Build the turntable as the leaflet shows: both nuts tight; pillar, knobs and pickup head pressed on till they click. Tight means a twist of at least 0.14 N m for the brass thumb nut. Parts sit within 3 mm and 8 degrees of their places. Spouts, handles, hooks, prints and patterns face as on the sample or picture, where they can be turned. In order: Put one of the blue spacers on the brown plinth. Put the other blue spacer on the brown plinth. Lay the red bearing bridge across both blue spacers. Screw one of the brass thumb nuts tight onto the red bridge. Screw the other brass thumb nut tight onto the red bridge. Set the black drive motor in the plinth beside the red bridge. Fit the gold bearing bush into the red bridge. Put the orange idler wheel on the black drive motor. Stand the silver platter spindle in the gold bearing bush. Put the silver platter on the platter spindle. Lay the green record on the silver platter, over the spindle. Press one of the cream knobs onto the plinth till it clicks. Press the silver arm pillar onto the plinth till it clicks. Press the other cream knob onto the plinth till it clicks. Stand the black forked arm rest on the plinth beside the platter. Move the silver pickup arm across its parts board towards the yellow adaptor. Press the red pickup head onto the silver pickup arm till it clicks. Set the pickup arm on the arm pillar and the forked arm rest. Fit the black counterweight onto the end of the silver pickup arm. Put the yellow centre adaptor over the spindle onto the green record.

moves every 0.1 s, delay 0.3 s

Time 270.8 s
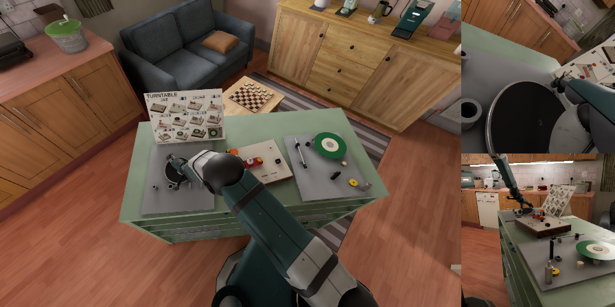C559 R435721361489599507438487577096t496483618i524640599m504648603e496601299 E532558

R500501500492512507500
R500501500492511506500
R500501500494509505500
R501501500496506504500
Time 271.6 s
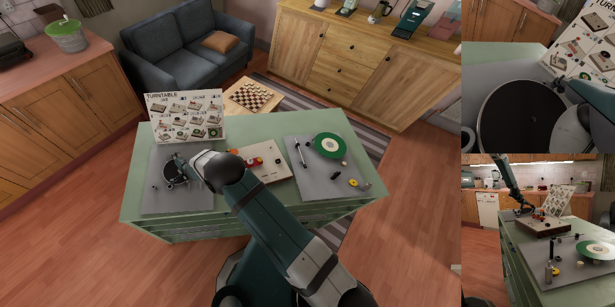C559 R435722360475597494460495592096t495485618i524640599m504648603e496601300 E532558

Rt494507501
Rt493511501
Rt493513502
Rt497513502
Rt500507502
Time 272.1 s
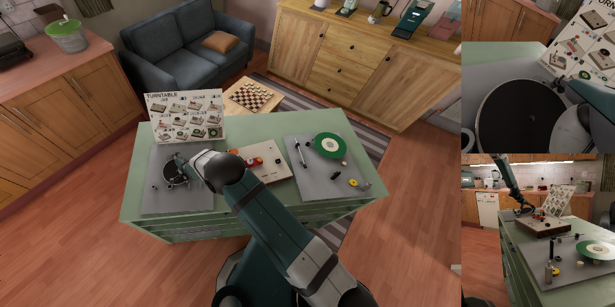C559 R435722360475597494460495592096t491489619i524640599m504648603e496601300 E532558

Rt499503500
Rt498496498
Rt497491496
Rt499493498
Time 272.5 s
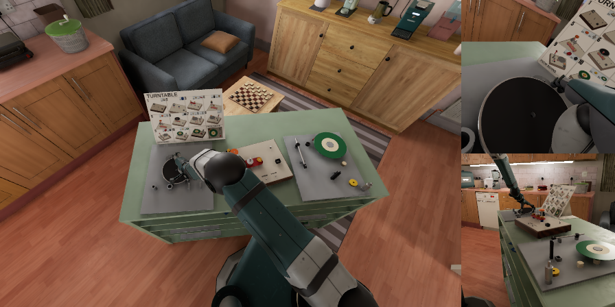C559 R435721360475597494460495592096t488497620i524640599m504648603e496601300 E532558

Rt500493498
Rt503499501i501499502m500498503
Rt504501502i501497504m500497504
Rm500497504
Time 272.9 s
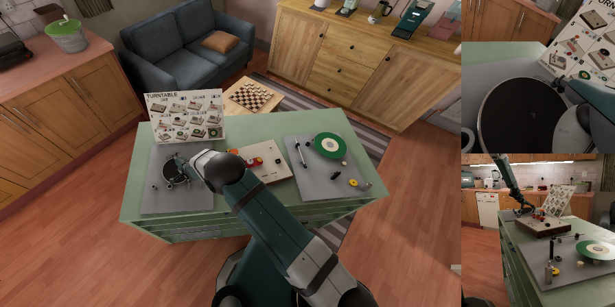C559 R435722360475597494460495592096t486490617i524640599m504648603e496601300 E532558

R500496500501499500500m500497504
R499492500503496498500t501501501m500498503
R497490499505492496500i501500501m500499502
R497491497507489494500m500500501
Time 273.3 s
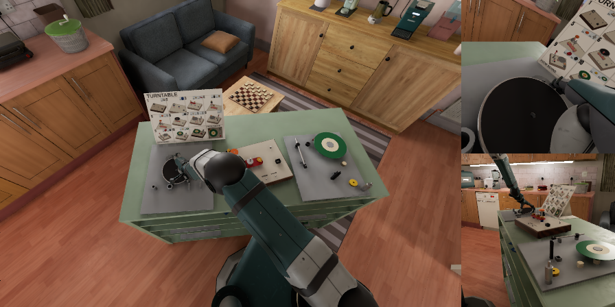C559 R435721360475597495460495591096t490490618i525637603m504645608e496601300 E532558

R497494497507489494500i500501500m500501500
R497497498507490495500i500502498m500502499
R497498498506491495500m500502498
R498499498506491495500m500503498
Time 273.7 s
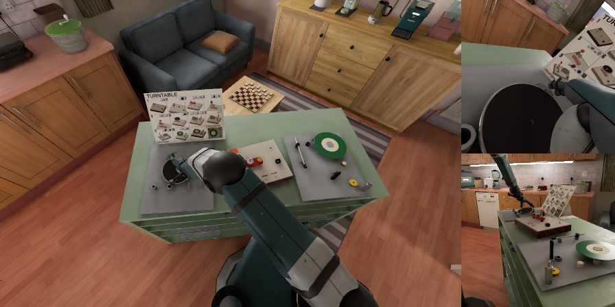C559 R434718360483598501447490584096t491490619i526638603m504645610e496598299 E532558

R498500498506491495500
R498501497506491495500
R499501497506491495500
R499502497506492495500
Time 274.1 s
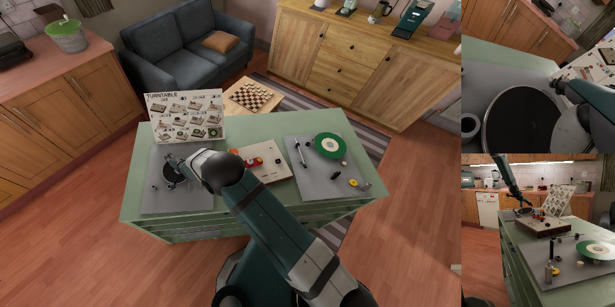C559 R433717359490599508435487575096t491490619i526639601m504648607e495598298 E532558

R499502497506492496500
R499503497506492496500
R499504497505493496500
R499505497505493496500
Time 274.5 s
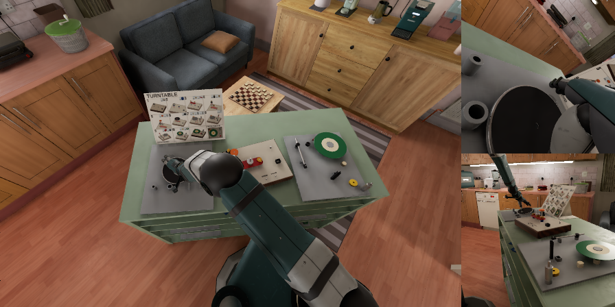C559 R433718359495599516425486565096t491490619i526640601m504648607e494598297 E532558

R500506498506492495500
R500508498506492495500
R500508498504495497500
R500506499t499501500
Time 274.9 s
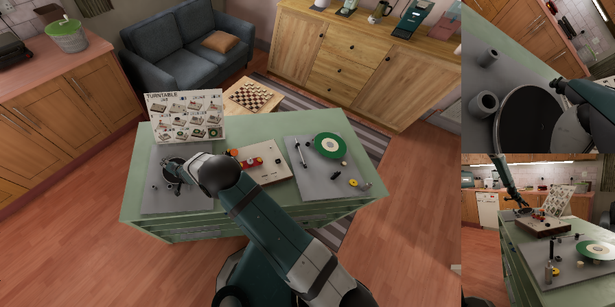C559 R432720358499597524417486554096t491490619i526640601m504648607e493600297 E532558

R500504500t498502500
R500504500t497502499
Rt496502499
Ri500499502
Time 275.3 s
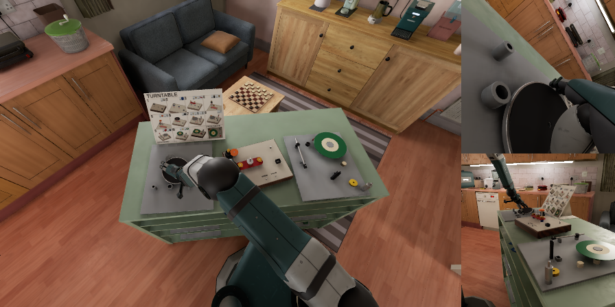C559 R432723358501596528414486550096t489490618i526640601m504648607e493602297 E532558

Rt499500500i500497503
Rt501500500i500496504
Rt502505502i499494506m500495505
Rt504501502i498497503m500491507
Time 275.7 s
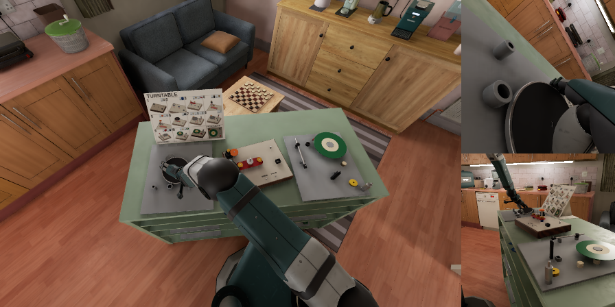C559 R432723358501596528414486550096t485490617i526640601m504648607e493603297 E532558

Rt503499501m500491507
Rm499491507
Rt500501501i499499501m499491507
Rm500491507
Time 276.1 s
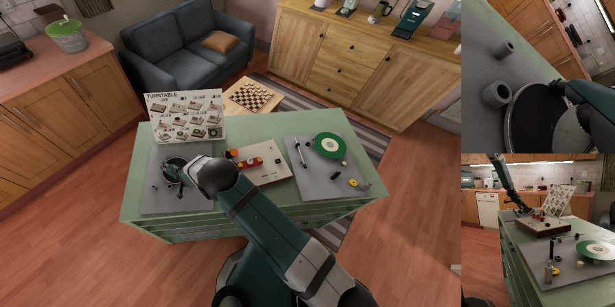C558 R432723358501596528414486550096t487487617i525638604m504643612e493602297 E532558

Rt499504501i499498502
hold
hold
hold
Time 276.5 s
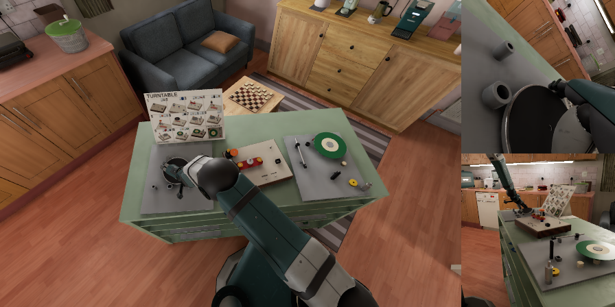C558 R432723358500596528414486550096t487484615i524636605m504639615e493602297 E532558

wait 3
Rt499513504i501497503m501497500
Rt499514504m501499499
Ri501496504
Ri500492506m500493502
Rm499489506
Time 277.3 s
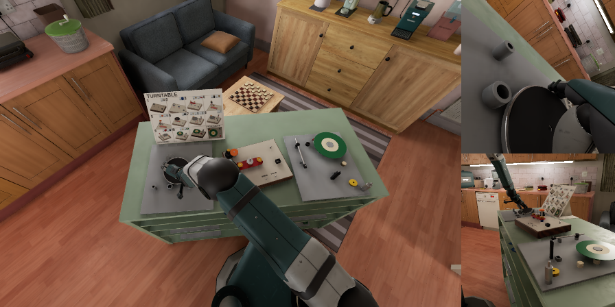C558 R432723358500596528414486550096t485485615i524635606m504638615e493602297 E532558

Rt503510505m498486508
Rt503511506i499495504m497487509
hold
hold
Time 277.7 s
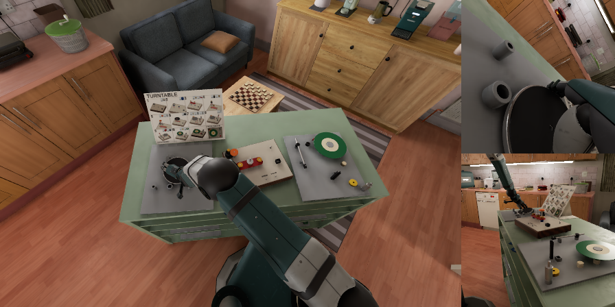C558 R432723358501596528414486550096t483486613i526633608m505636614e493602297 E532558

R501502500i500496503m500501500
Rt501514505m501502500
R500500500m501502500
R500498500i499495504m501498502
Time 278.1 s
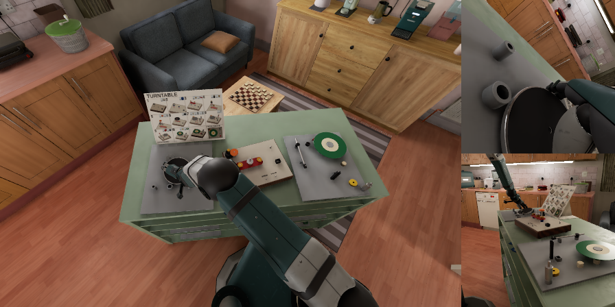C558 R432723358500596528414486550096t485484614i525632609m504635617e493602297 E532558

R499496500t502511505m500494504
R499495500i498494505m498491505
R500497500
Rm499499499
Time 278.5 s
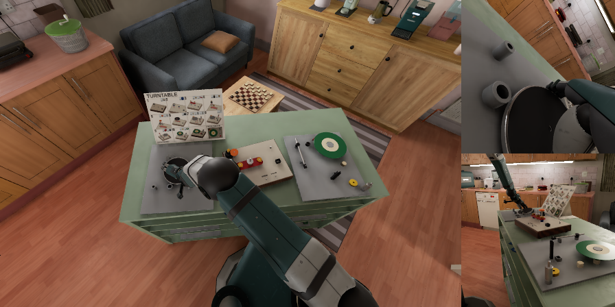C559 R433722357501596528414486550096t485487615i526632609m505638616e493601297 E532558

Rm499503497
R500501500t501506502m500506495
R500500500i499498501m500503498
R500496500m501500501
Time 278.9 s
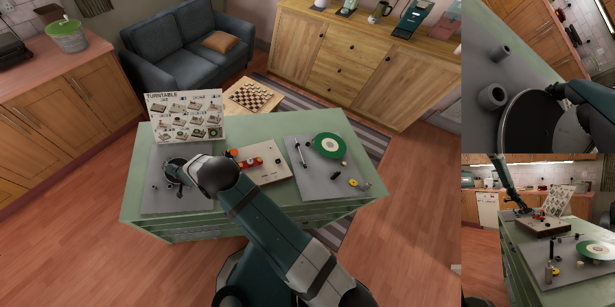C559 R432721358501596528414486550096t484493617i525629611m504633617e493600297 E532558

R501491500i499499501
R504488500503496496500
R508487501505492492500
R511490502507490490500
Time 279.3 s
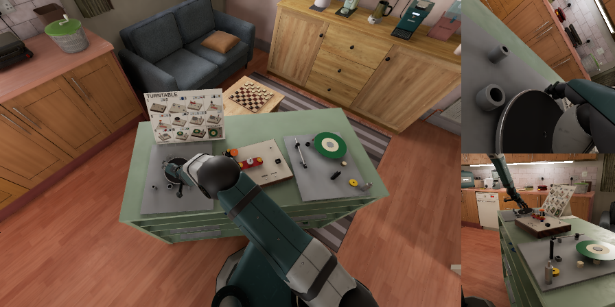C559 R433719358501596528414486550096t485498619i524628612m504636616e493599296 E532558

R508495501505493493500
hold
hold
R503498501501499499500
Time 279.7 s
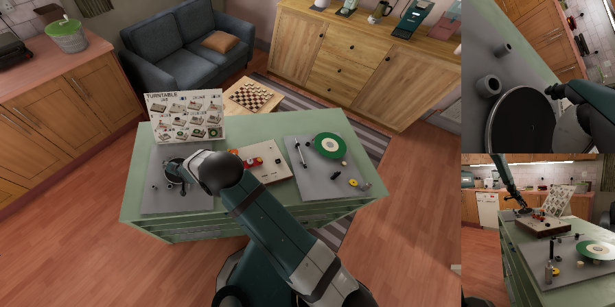C559 R436715359508593536408493538096t485498619i524628613m504635617e495594296 E532558

R505496502502497498500
R505495502503497498500
R504496501502498498500
hold
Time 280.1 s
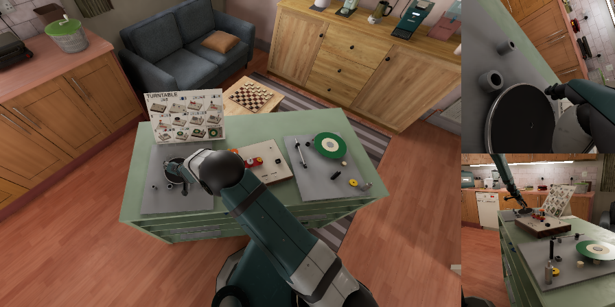C559 R438714359509592538407494536096t485498619i524628613m504635617e495593296 E532558

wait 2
Rt501500500i500499501m500499500
Rt507497501i499494504m500495502
Rt516494503i498486508m500486506
Rt524491504i498482510m500478508
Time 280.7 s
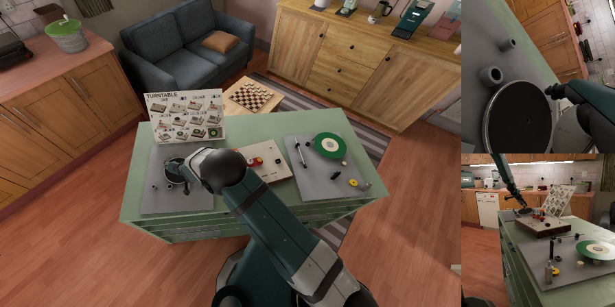C559 R439713359510591539406495534096t485498619i524628613m504635617e496592296 E532558

Rt518493502i498484507m500477506
Rt511495501i499491504
Rt507498500
hold
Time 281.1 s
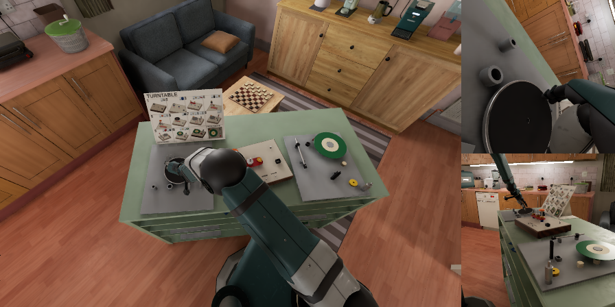C559 R439713359510591539406495534096t505491623i522612621m505617624e496592296 E532558

hold
hold
hold
hold
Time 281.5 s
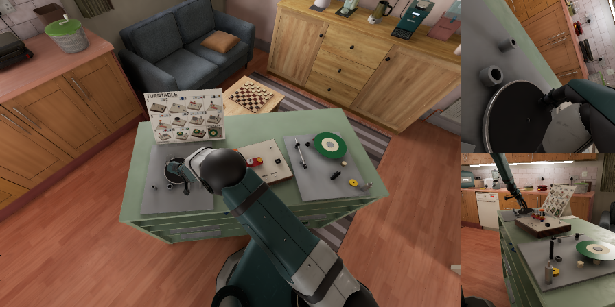C559 R439713359510591539406495534096t515488623i521606624m505607625e496592296 E532558

Rt500510501i500491501m500491500
Rm500488500
Rt500509501i500493501m500494500
Ri500496500m500495500
Rt500506501i500496501m500498501
Rt500501500i500499500m500498500
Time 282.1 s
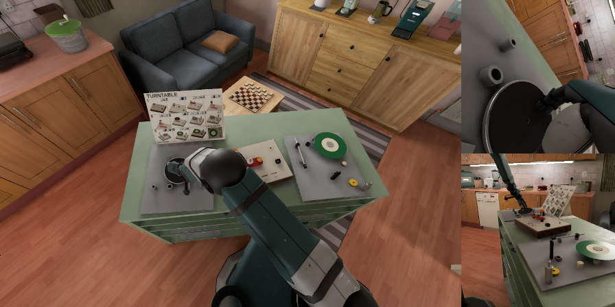C559 R439713359510591539406495534084t515498624i521597625m505597625e496592296 E532558

Ri500499500m500499500
hold
hold
hold
Ri500502501m499512500
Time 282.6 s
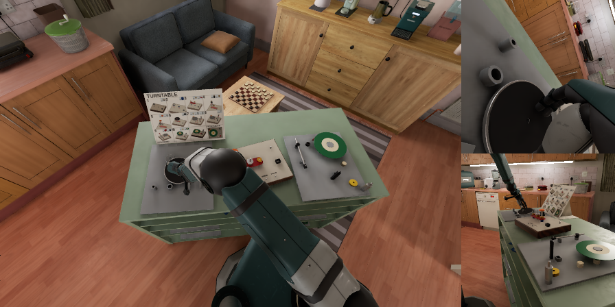C559 R439713359510591539406495534080t515500624i521594626m505595625e496592296 E532558

Ri502521494m500521497
Ri503521494m500521496
Ri503518493m500521493
Ri502515492m500520491
Ri502513492m500519490
Ri501513491m500514493
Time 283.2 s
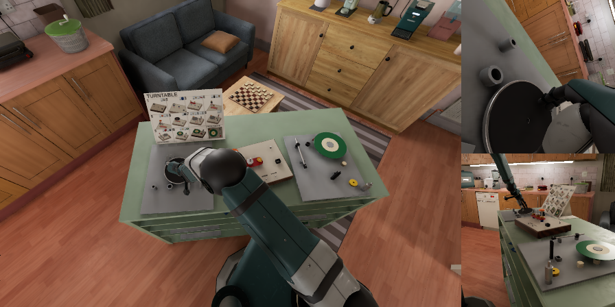C559 R439713359510591539406495534096t515500624i523613621m504616622e496592296 E532558

Ri501512490m500509495
Ri501512490m500507497
Ri502512488m500506497
Ri501509491m500506497
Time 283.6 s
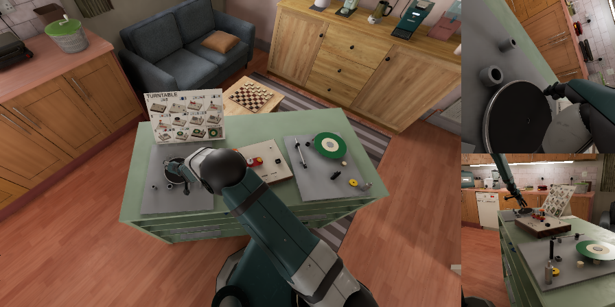C559 R439713359510591539406495534096t515499624i525629611m504638612e496592296 E532558

Rm500506496
R501501500501500500500m500506496
R501505500502499501500m500505495
R502509498504499502500i500500499m500504496
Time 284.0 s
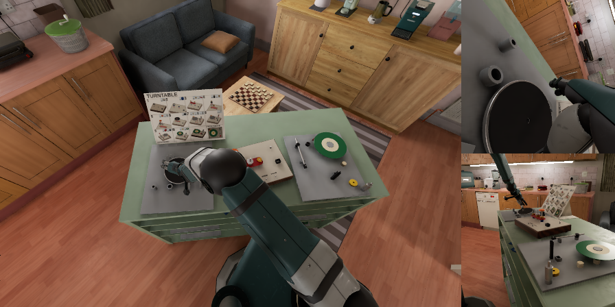C559 R439713359510591539406495534096t515499624i527643598m504646608e496592296 E532558

R502511498505499503500
R502511498505499503500m500502499
R502510498505499503500
R501509499504499502500
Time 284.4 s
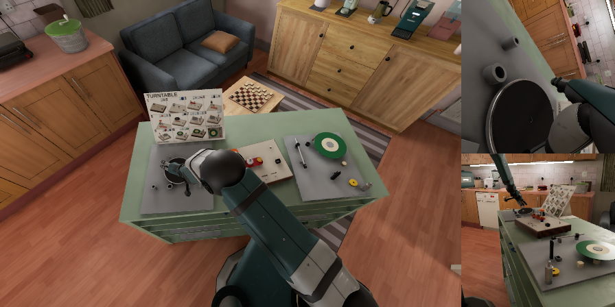C559 R439716359507590543406492533096t515499624i527643597m504652603e495595297 E532558

R501507499503499501500
R500504499502499501500i500500501
R500501500501500501500
hold
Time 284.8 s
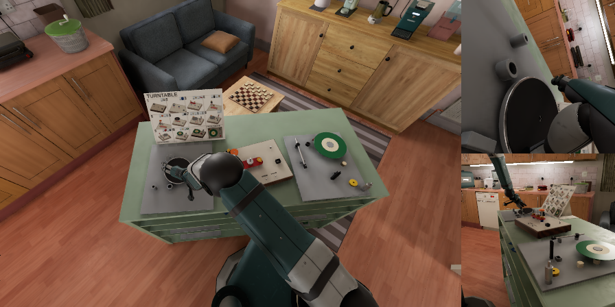C559 R440720359504587549406487531096t515499624i527644596m504654602e494599297 E532558

hold
hold
Rt502488499i500500499
hold
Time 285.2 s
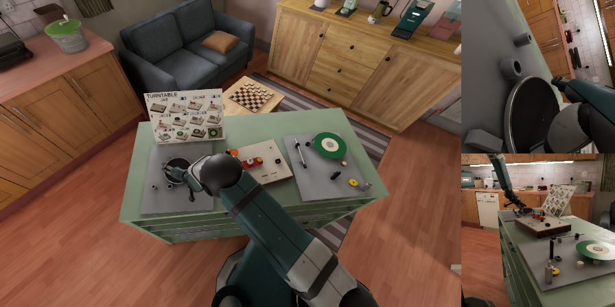C559 R440721359503587550406485530096t515499624i527644597m504654602e494599297 E532558

Rt506489499i500500499
Rt512494498
Rt514496499
Rt510498499
Rt507499500
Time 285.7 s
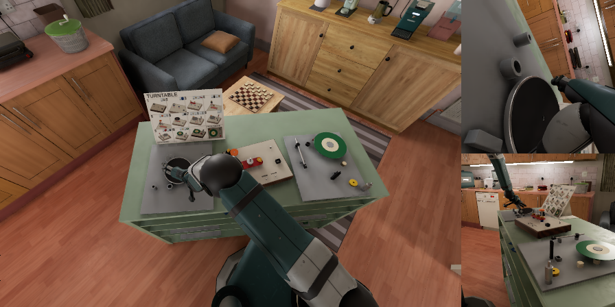C559 R440721359503587550406485530096t517489623i527643596m504654602e494599297 E532558

hold
hold
R499501499498500500500
R497500499496501499500
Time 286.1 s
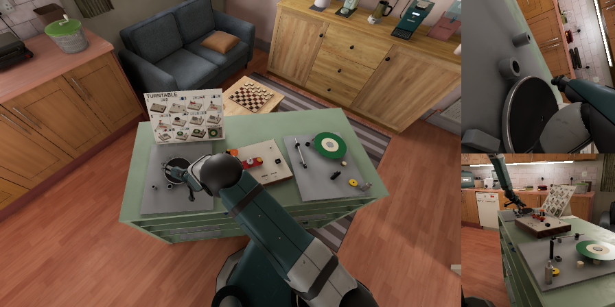C559 R439720359503587550406486530096t523486622i527643596m504654602e494599298 E532558

R495501501495501498500
R494503501495501497500t504501500
R495504500496501498500t504501500
R497504500497501499500t505501500
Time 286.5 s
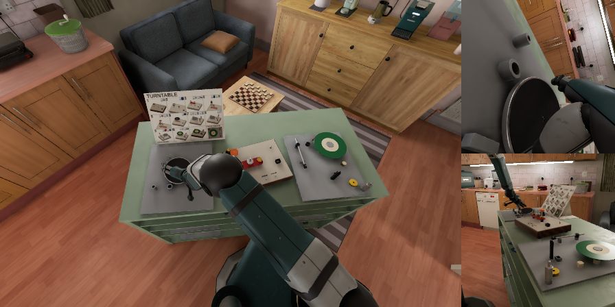C559 R439720359505588547406489531096t526485622i527643596m504654602e494598297 E532558

R499503500
R500503499500500500500
Rt506503501
hold
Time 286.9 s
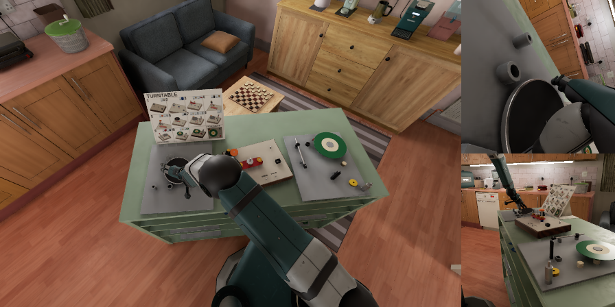C559 R437722359508591541406494533096t526483621i527643596m504654602e494600297 E532558

hold
R500499500498501499500
R500497500496501497500
R500497500t505502500
Rt502499500
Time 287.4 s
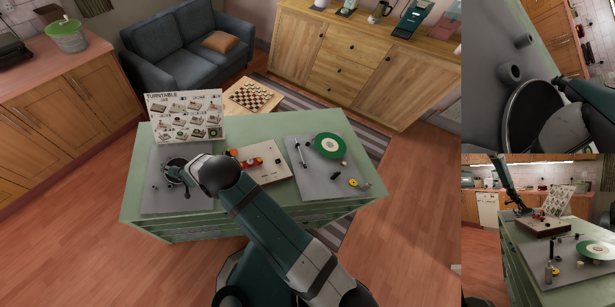C559 R437722359509591541405495532096t526483621i527643596m504654602e494599297 E532558

R501499500500500500500
hold
hold
Rt499504502
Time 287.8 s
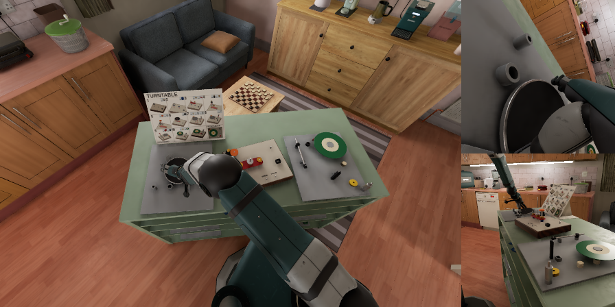C559 R437721359511592538406498533096t533485622i527643596m504654602e494599297 E532558

Rt485506503
Rt484505502
Rt486503501
hold
hold
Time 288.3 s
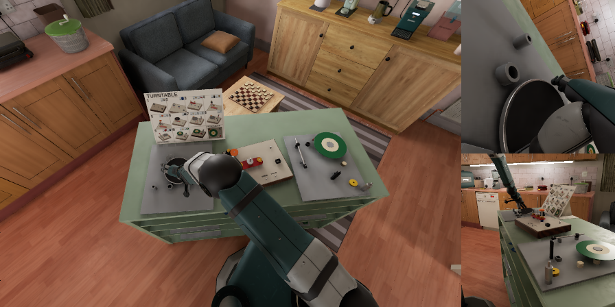C559 R437721359512592538406499533096t525488623i527643596m504654602e494599297 E532558

hold
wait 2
R500502500503500502500
R500503501505500504500
hold
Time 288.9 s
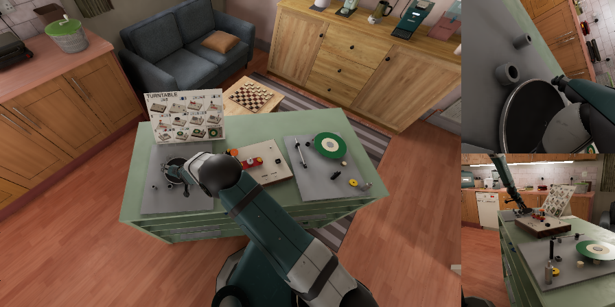C559 R437721359512592538406498533096t515490624i527643596m504654602e494599297 E532558

R500501500501500501500
hold
hold
Rt500507501i500498503m500493506
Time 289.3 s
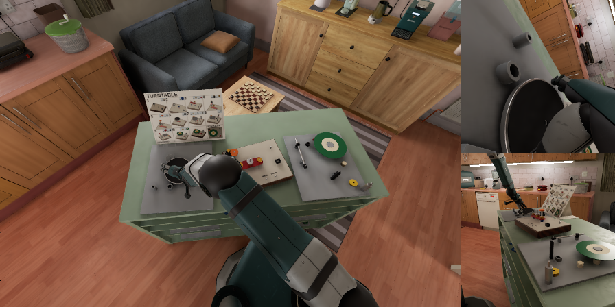C559 R437722359508591542406494532096t515490624i527643596m504654602e494600297 E532558

Rt499515502m500493507
Rt497514502m500492507
Rt498507501m500495505
Rt503504501i499498502m500490507
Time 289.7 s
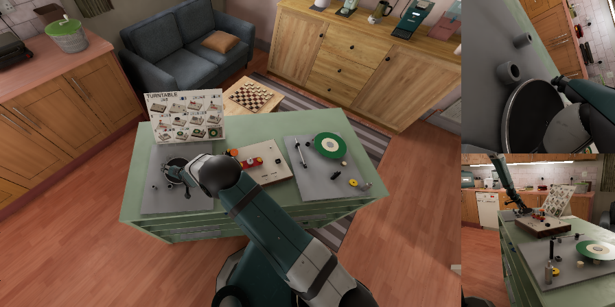C559 R437722359508591542406493532096t515493624i527642598m504648607e494600297 E532558

Rt503504501i499496504m500488509
Ri499496505m501487510
Rt502506502m501486510
Ri500498502m502486510
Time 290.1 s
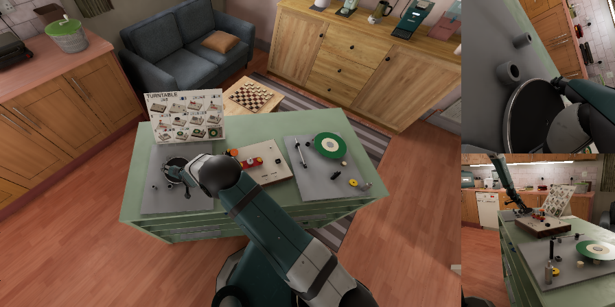C559 R437722359508590542406493532096t514494623i526642599m504646608e494600297 E532558

Ri501501498
hold
hold
Rt504494499i500504496m500513488
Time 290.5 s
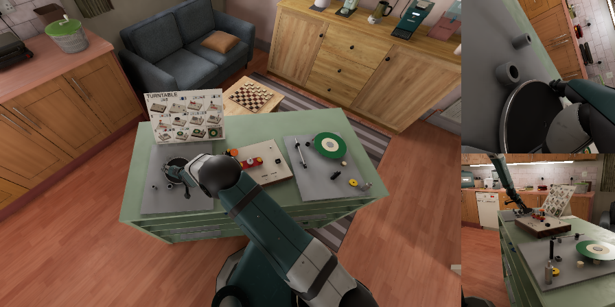C558 R437721359508590542406493532096t516489622i526639602m504641613e494600297 E532558

Rt503494500i500505494m500517483
Rt504495500i500506493m500516483
Rt506497500i501503497
Rt501498499i501500500m500499501
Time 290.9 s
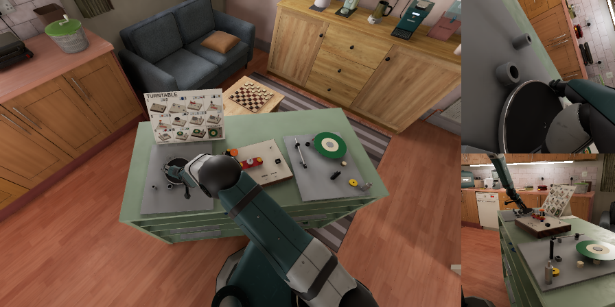C559 R437721359508590542406493532096t518487622i526641601m504646609e494600297 E532558

Rt494498499i500498503m500497505
Rt491499499m500496506
Rt492500499
hold
